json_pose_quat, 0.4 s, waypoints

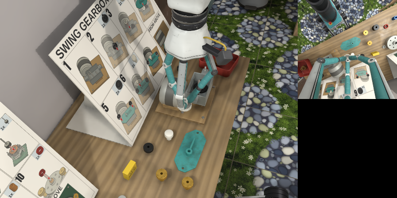R 435 -19 139, 1 1 -100, 89 45 1, 8, tips 0 -10 198, 10 5 199, -8 6 199. Camera 371 425 648, 21 -63 -75, -97 -24 -6
{"arm": {"position": [0.435, -0.019, 0.139], "rotation": [0.003, 0.526, 0.850, 0.006], "gripper": 0.008, "thumb": [0.000, -0.010, 0.198], "index": [0.010, 0.005, 0.199], "middle": [-0.008, 0.006, 0.199]}}

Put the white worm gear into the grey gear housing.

{"arm": {"position": [0.415, -0.129, 0.131], "rotation": [0.001, 0.551, 0.835, -0.001], "gripper": 0.000, "thumb": [0.000, -0.002, 0.196], "index": [-0.004, -0.003, 0.193], "middle": [0.004, 0.000, 0.195]}}
